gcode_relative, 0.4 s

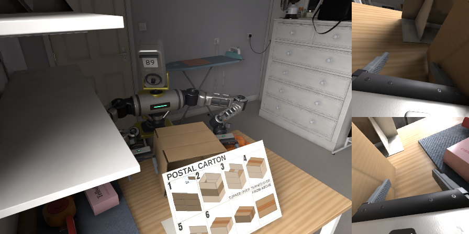R 466 -190 826, 85 -2 -53, -4 -100 -3, 110. L 498 223 827, 84 -12 -53, -12 -99 2, 110. Base. Camera 1261 -309 1495, -85 30 -44, 34 94 -2

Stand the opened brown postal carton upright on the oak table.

T1 G91 G1 X7.2 Y5.6 Z8.2 A-1.1 B-10.2 C0.4 S110.0
T2 G91 G1 X4.2 Y-6.1 Z8.3 A-1.3 B-10.1 C0.5 S110.0
